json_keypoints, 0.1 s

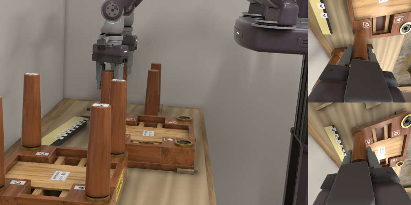R 536 -22 1091, 0 0 -100, -99 13 0, 45. L 535 272 1090, 0 0 -100, -95 32 0, 45. Base. Camera 329 1748 1391, 5 -97 -22, -100 -6 6
{"right": {"points": [535.7, -21.9, 1211.0, 567.7, -26.1, 1091.0, 503.6, -17.7, 1091.0]}, "left": {"points": [535.3, 272.2, 1210.1, 504.2, 282.1, 1090.2, 565.7, 261.4, 1090.1]}, "base": [0.0, 0.0, 0.000]}

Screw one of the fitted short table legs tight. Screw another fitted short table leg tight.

{"right": {"points": [536.0, -22.0, 1210.3, 556.1, -36.7, 1090.3, 515.7, -7.4, 1090.3]}, "left": {"points": [537.1, 272.7, 1210.1, 519.5, 290.6, 1090.2, 553.3, 254.2, 1090.1]}, "base": [0.0, -0.1, 0.000]}
